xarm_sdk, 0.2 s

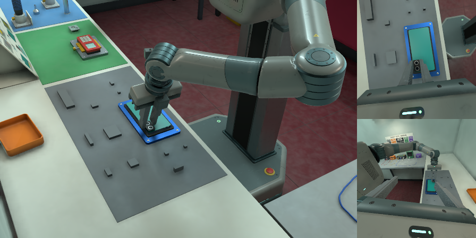R 468 -100 341, -21 91 -37, 96 11 -27, 128. L 550 249 36, -1 -34 -94, -100 1 0, 22. Base. Camera 934 1023 754, -41 -66 -63, -86 51 4
right.set_servo_cartesian([468.3, -99.6, 341.4, -143.7, -62.8, 63.5])
right.set_gripper_position(850)
left.set_servo_cartesian([550.0, 249.4, 36.4, 179.8, -19.9, -90.3])
left.set_gripper_position(148)
base.move(0.0, 0.0, 0.0)

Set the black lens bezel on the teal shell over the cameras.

right.set_servo_cartesian([468.2, -99.4, 341.5, -143.8, -62.9, 63.6])
left.set_servo_cartesian([549.9, 249.2, 36.2, 180.1, -19.6, -90.4])
left.set_gripper_position(188)
